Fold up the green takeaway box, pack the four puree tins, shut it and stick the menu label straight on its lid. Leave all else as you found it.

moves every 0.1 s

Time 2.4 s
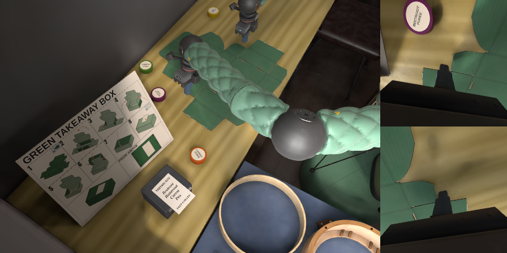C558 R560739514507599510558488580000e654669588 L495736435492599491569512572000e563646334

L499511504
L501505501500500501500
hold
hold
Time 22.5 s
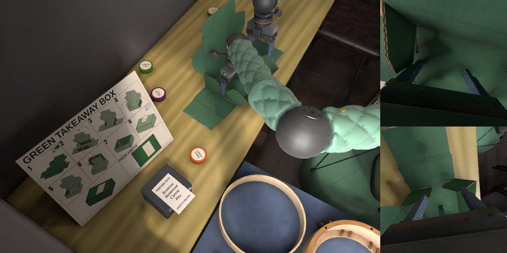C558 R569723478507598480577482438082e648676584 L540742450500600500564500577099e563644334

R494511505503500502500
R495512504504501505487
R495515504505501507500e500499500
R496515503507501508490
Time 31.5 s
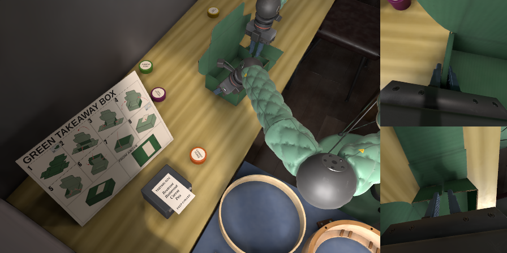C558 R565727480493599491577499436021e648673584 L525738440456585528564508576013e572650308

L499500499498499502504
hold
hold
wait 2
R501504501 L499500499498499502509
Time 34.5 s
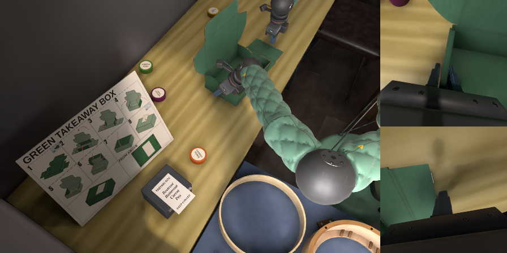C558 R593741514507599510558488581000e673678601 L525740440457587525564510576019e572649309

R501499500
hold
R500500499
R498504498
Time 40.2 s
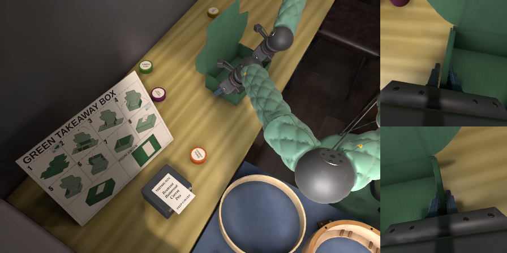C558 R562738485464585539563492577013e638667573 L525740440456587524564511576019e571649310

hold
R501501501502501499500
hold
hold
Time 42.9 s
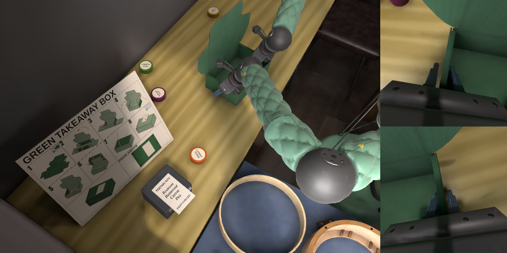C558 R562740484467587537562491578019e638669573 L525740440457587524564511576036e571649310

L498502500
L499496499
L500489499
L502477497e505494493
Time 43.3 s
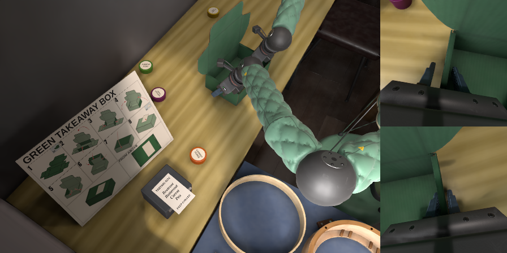C558 R562740484467587537562491578019e638668573 L525738440455586525564511576040e572649309

L504465496e507488493
L502457494501499500500e509485491
L495455490500497499538e510485490
L483458485500495497500e509488492
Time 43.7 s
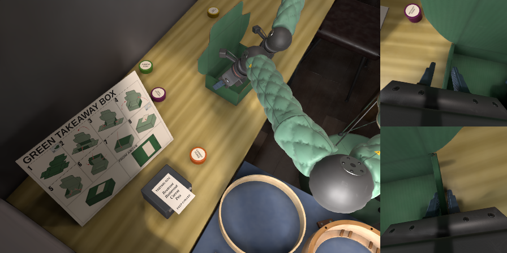C558 R562740484467587537562491578019e638668573 L525722436454585526562510578049e577643303

L472463482499493495500
L463468479499492494500
L459472479499491494500
L458479482499490494500e495494512
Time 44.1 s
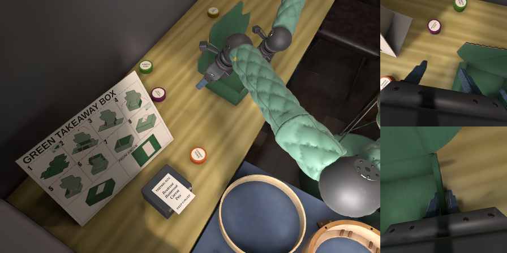C558 R562740484467587537562491578019e638668573 L509707427459589520553506584078e579640301

L459490490499490494500e490495520
L458505500499490494500e482500531
L460520509499490494500e477506539
L460529516499490494500e474510546
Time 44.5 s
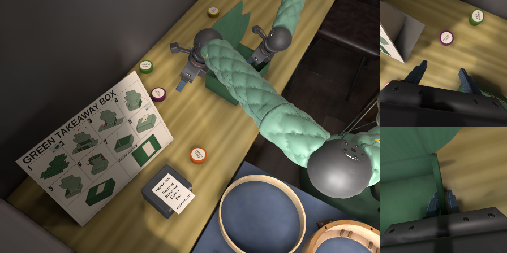C558 R562740484467587537562491578019e638668573 L491709426466593513540502591078e574639312

L461534519499491494500e473515550
L464533519499492495500e475517549
L469528517499492496500
L479520512499494497500
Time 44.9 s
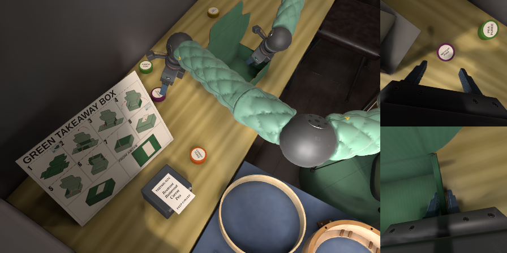C558 R562740484467587537562491578019e638668573 L474723434474596507528500596078e564644331

L487513507499497498500
L495505504500499500500
hold
hold
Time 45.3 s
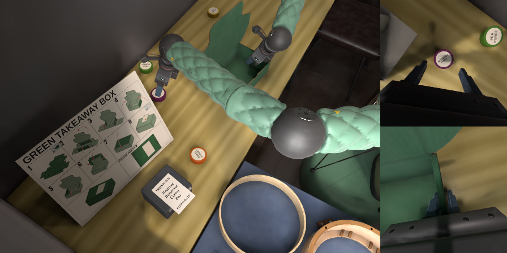C558 R562740484467587537562491578019e638668573 L471726436475597506525500597078e562647335

hold
hold
L498509501
L494519502
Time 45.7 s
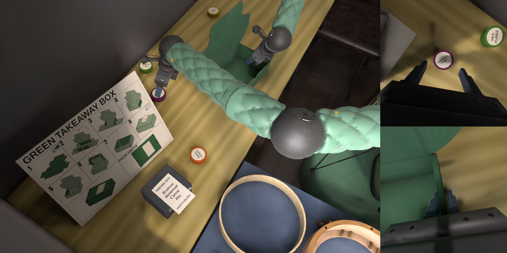C558 R562740484467587537562491578019e638668573 L470729436475597506525500597078e562648336

L492526502e492516516
L492527502e492517516
L495523502e493516514
L497515501
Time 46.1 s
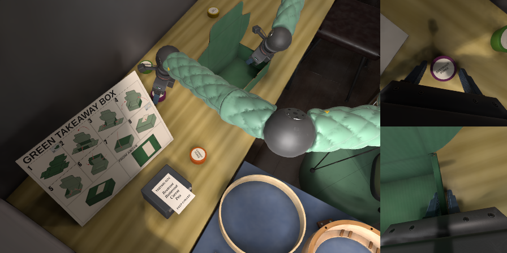C558 R562740484467587537562491578019e638668573 L466740437475597506525500597078e559653340

L499506501
hold
hold
L501498500500500500470
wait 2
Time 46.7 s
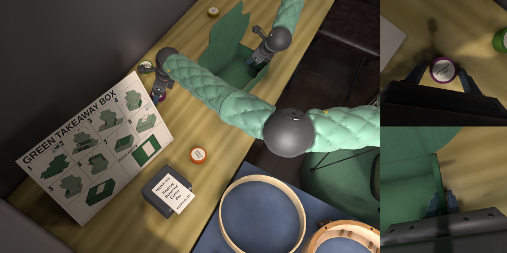C558 R562740484467587537562491578019e638668573 L466741437475597506525500597077e559654340

hold
hold
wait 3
R499510503504501503521 L503494500
R499509503 L505487499
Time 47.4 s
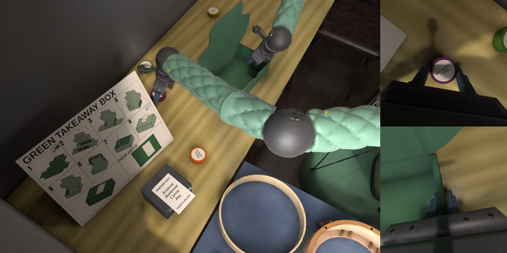C558 R562740484467587537562491578019e638668573 L466741437475597506525500597060e559654340

R499506502 L510477497
R499503502 L516468494500501500500e505488491
R499497502 L524463489500503500500e509484482
R500490501 L532462485500504500500e512483475
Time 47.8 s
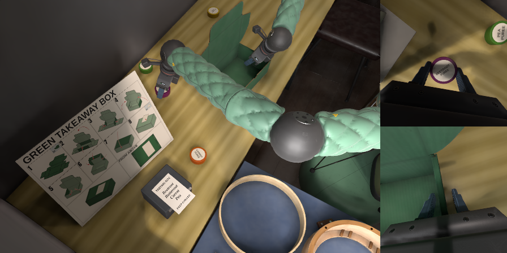C558 R562740484466586538562490578040e638667573 L473729434475597507527500596060e563647332

R503478499 L539463481500504500500
R506467498 L543463479500505500500
R509463501 L544465479500506499500e516492468
R510464508500500500538 L544466479499506499500e517492470
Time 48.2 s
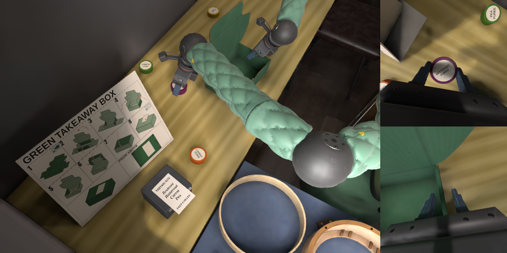C558 R564728484465585540563490577040e639660573 L490714425475596509535500594060e572640314

R511474522498500499500 L542469483499506500500e516494473
R513485536497501499500 L541473488500506499500e514495478
R514495546497501499500 L540482502500505499500
R515501552497500498500 L538492517500505500500
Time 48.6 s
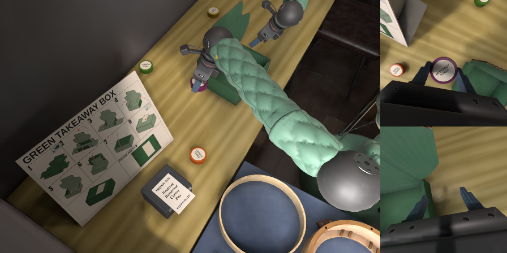C558 R569720498467587537563492577078e652657585 L508703420476597511543500591060e579637303

R515503555496500497500 L536502531500506500500
R515503555496500497500e546509532 L534508541500506499500e486495528
R515503554496500498500e545508528 L533512545500506499500e484493535
R512503553496501498500 L535513546500506500500e483495537
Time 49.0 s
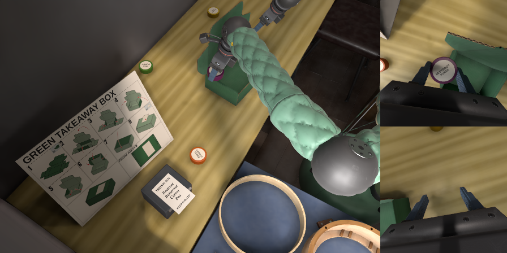C558 R575722522470590531563494578078e674661600 L522707436478597513550500586060e576634311

R501503548496501498500 L535512545500506500500e483497538
R488503542497500498500 L534512544500506500500e483498540
R472503536497500497500 L533513545500505500500e483499544
R460503530496500498500 L533512544501505500500e485499544
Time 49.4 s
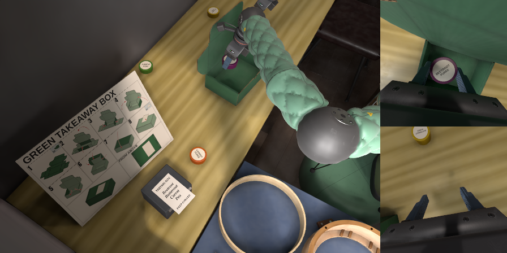C558 R570724541474593526563496578078e683664605 L537713456479597514557501582060e570632327

R454502527496501498500 L531511541501505500500e487500542
R452501525497501498500 L527508535500505500500e489501538
R450501525497500498500 L520506525500504500500e491503530
R451501524497500499500 L512503514e494504519
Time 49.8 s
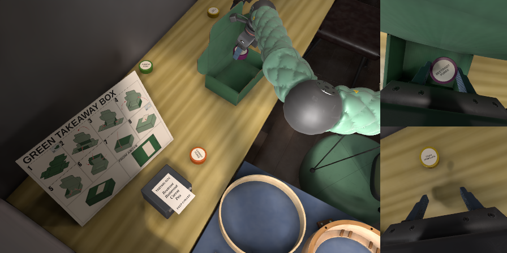C558 R549725554478595521564498577078e674666600 L549717472480597515563501578060e566630341

R456501522497500499500 L506500505501501500500e496505510
R461501519497500499500
R471499513
R483499507500500500500 L501498499
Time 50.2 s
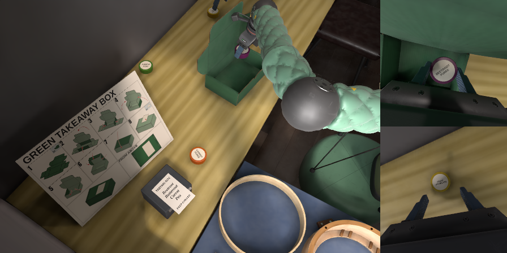C558 R532727562480597516564500577078e664668595 L550718474480597516564500577060e566630343

R493498503500500500500
hold
hold
R500499499
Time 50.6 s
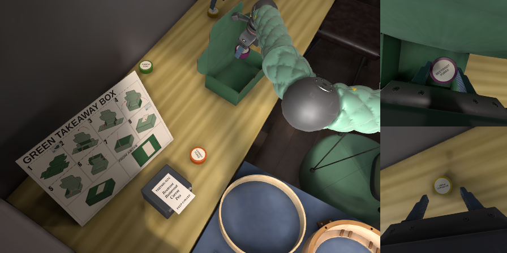C558 R530726563480597516564500577078e662668594 L550718474480597516564500577060e566630343

hold
hold
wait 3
R501497499 L501498498
hold
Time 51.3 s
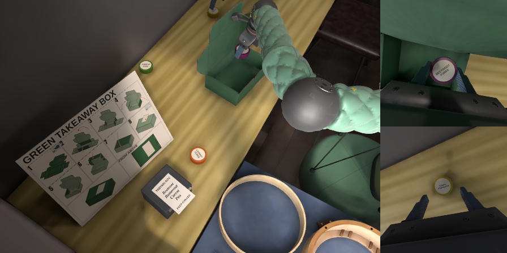C558 R530726563480597516564500577078e662668594 L550718473480597516564500577060e566630342

hold
R501499499
hold
R500501500 L500504500
R499504500 L499515501
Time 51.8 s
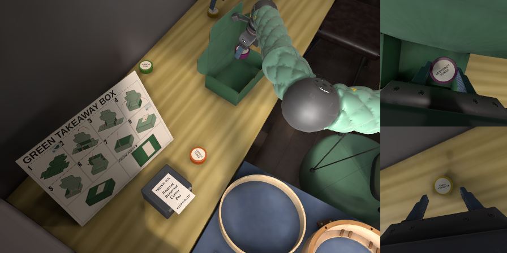C558 R530727563480597516564500577078e662668594 L550719473480597516564500577060e566631343

R498510501 L497528503e490518513
R496515502 L495539504e489521517
R495519503 L496539503e489522516
R495522503 L498530501e491520512
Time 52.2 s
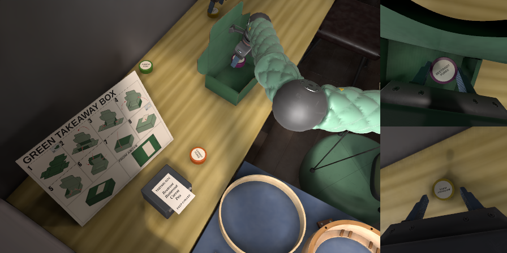C558 R528734564480597516564500577078e661671593 L548734475480597516564500577060e562637347

R496520502 L500520500e493516509
R498515502 L501511499e495513508
R499508501 L501504499e497508506
R500503500
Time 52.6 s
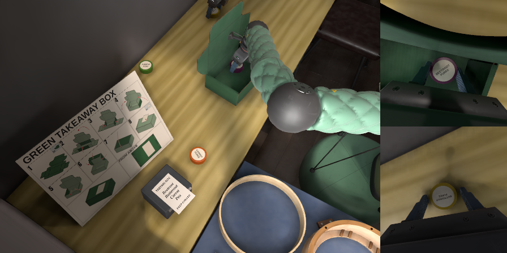C558 R527741566480597516564500577078e659675593 L548741475480597516564500577060e561641348

hold
hold
R501499499500500500471 L500500500500500500511
hold
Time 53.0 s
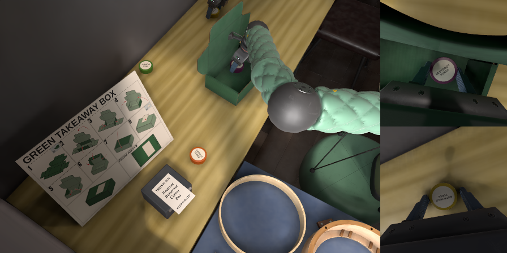C558 R527742566480597516564500577065e659675593 L548741475480597516564500577063e561641349

hold
L501499499
hold
hold
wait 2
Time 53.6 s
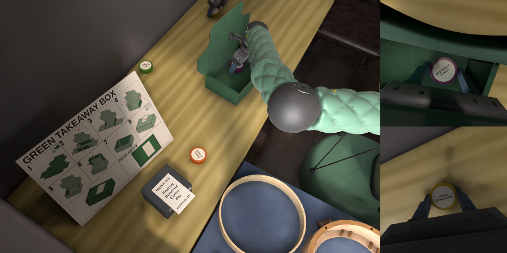C558 R527742566480597516564500577059e659675593 L548741475480597516564500577071e561641348

R502493498 L502492499
R504486496 L503485497
R509478493 L505473494
R515473488 L506464491e506487492
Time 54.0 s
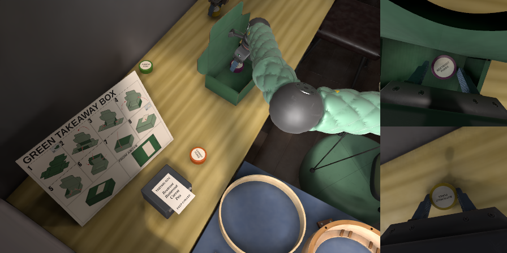C558 R528737564480597516564500577059e661673593 L549735474480597516564500577071e562638346

R524472481 L504458487e508485487
R532475475 L499458483e508489482
R538480469 L489467475e508496476
R541482467 L479479466500500499508e507504470
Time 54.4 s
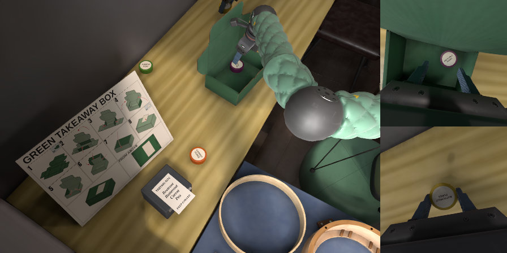C558 R539728556479596517564500577059e668668598 L549719468480597517564500577071e567631336

R543484465 L470489459e507511465
R544483465 L465495454e507514464
R544483464 L464497452e508516465
R543483465 L464497453e508516468
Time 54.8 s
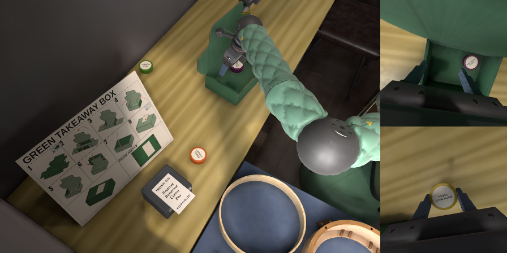C558 R560720539479596517564500577059e676663601 L533715448481597517564499577079e572636317

R540485464 L463497452e508517472
R534487462 L463497452e509515473
R520492457 L463497453e508514477
R507495452 L462497454e507513480
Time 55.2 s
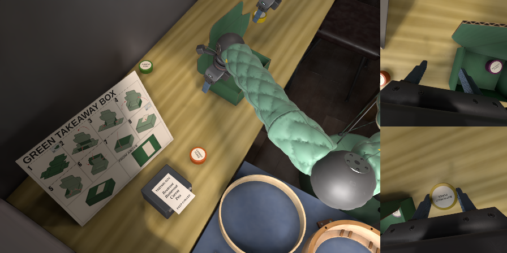C558 R574715522479596516564500577059e676660601 L516715426481597517564499577079e578642302

R494498449 L464499462e503511489
R487500447 L464500472e498509499
R484502446 L464501492e489505515
R485502447 L466503514e480501532
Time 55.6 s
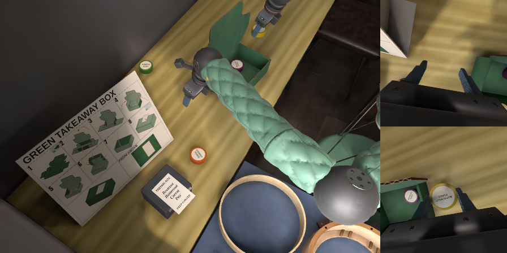C558 R569716499480597517564500577059e658658589 L499715415481597517564499577079e578645300

R485501447 L467505534499500501500e473500548
R485501446 L466506545e470502558
R487501452 L467507548e471505561
R489500458 L467507549e473508563
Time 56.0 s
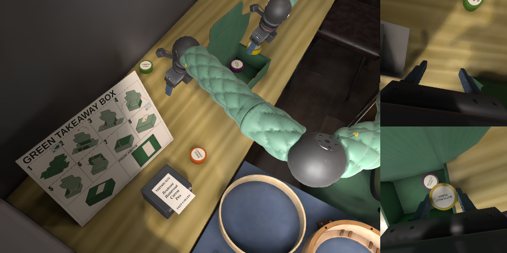C558 R562717478480597517564500577059e640657573 L485719429481597516564500577079e568645321

R493499470 L467507549e475512565
R497499481 L466507550e477516568
R499499492 L466507551e479519572
L468507549e483523571
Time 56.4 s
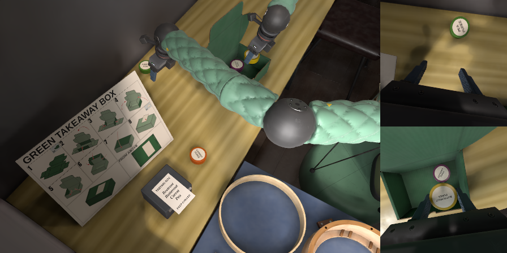C558 R559718466480597516564500577059e633656566 L468723452481597516564500577079e559649347

L470507546e487525570
L473506541e491525567
L480504530
L489502520
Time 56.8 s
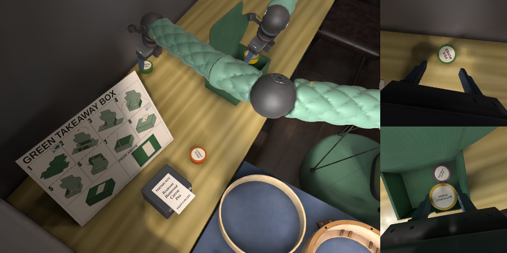C558 R559718466480597516564500577059e633656566 L456727469481597516564500577079e556655370

L496499509
hold
hold
hold
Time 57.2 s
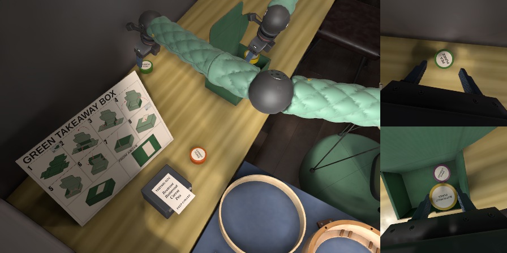C558 R559718466480597516564500577059e633656566 L454727472480597516564500577079e555656373

hold
hold
hold
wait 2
L502497500
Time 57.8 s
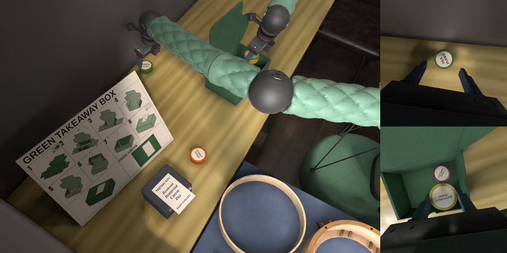C558 R559718466480597516564500577059e633656566 L454727472480597516564500577079e555656374

hold
hold
hold
R502509499 L500502502
R503521499 L499506503
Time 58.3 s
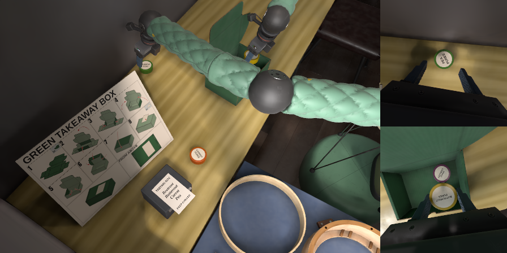C558 R559719466480597516564500577059e633657566 L454727472480597516564500577079e555657374

R504534498 L497512504
R504540498 L496516504
R504537498 L496520505
R503525499 L497522505e499522525
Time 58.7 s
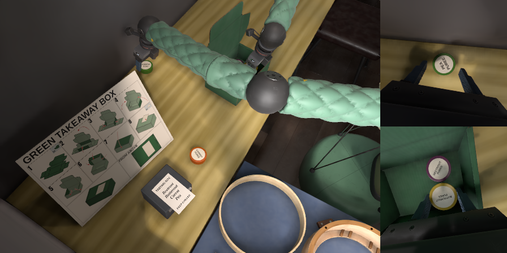C558 R560736465480597516564500577059e631666566 L452735474481597516564500577079e555662378

R503514499 L498517504
R502507500 L499511502
L500505501
R501499500 L501500501
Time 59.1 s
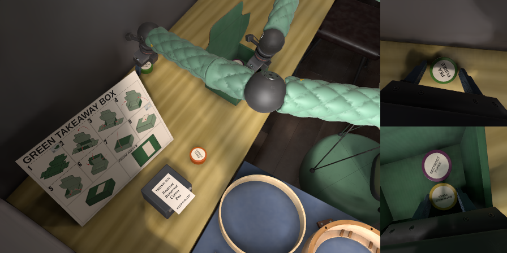C558 R560741465480597516564500577059e631669565 L450742475481597516564500577079e554665381

hold
R501499501500500500511 L502498500500500500470
hold
hold
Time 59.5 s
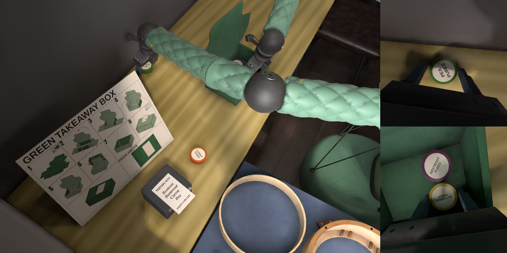C558 R560741465480597516564500577070e631669565 L451742475481597516564500577066e554666381

R502498500
hold
R501498500
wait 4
R501499501
hold
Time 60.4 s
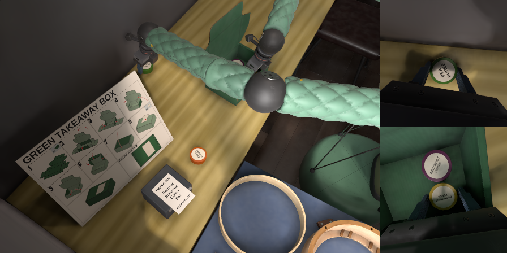C558 R560741465480597516564500577070e631669565 L451742475481597516564500577060e554666381

hold
hold
R503493500 L503492500
R504486499 L505485498
R505475499 L509475494
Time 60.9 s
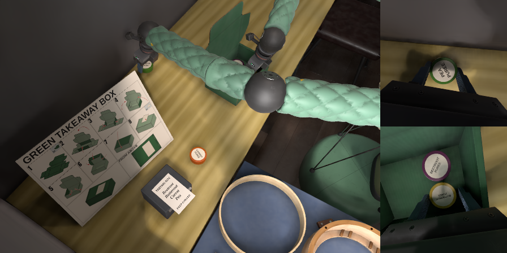C558 R561738465480597516564500577070e631668566 L451739475481597516564500577060e555664379

R506465499e503483501 L514467488
R507457503 L520463481
R508454508499500499500 L526461476e504480470
R511457517498500497500 L531462472e506477465
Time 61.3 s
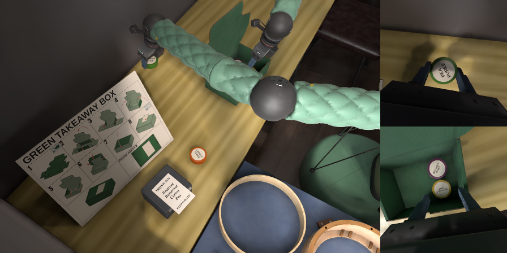C558 R563721466480597516563500577070e634658568 L459725467480597516564500577060e556653365

R515460527497500496460 L534462469e508478461
R519465534496500495460 L535463469e509483462
R521467540495500494460 L534464469e511485463
R522469543494500493460 L535463467e512485463
